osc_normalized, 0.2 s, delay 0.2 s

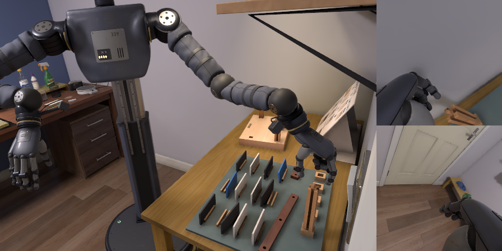R 484 -208 252, 0 0 -100, 100 0 0, 96, tips 15 -12 123, 21 106 124, 4 106 125, -13 107 122, -28 104 102. L 631 551 212, -1 0 -100, -68 -73 1, 33, tips 15 -13 124, 15 -80 126, 6 -43 74, -10 -40 66, -21 -40 59. Base. Camera 1176 178 664, -90 7 -42, 12 99 -9

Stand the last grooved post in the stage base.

[0.000, 0.000, 0.000, 0.000, 0.000, 0.000, -1.00, 0.000, 0.000, 0.000, 0.000, 0.000, 0.000, 0.000, 0.000, 0.000, 0.000, 0.000, 0.000, 0.000, 0.000, 0.000, 0.000, 0.000, 0.000, 0.000, 0.000, 0.000, 0.31, 0.000, 0.000, 0.000, 0.000, 0.000, 0.000, 0.000, 0.000, 0.000, 0.000, 0.000, 0.000, 0.000, 0.000, 0.000, 0.000, 0.000, 0.000]
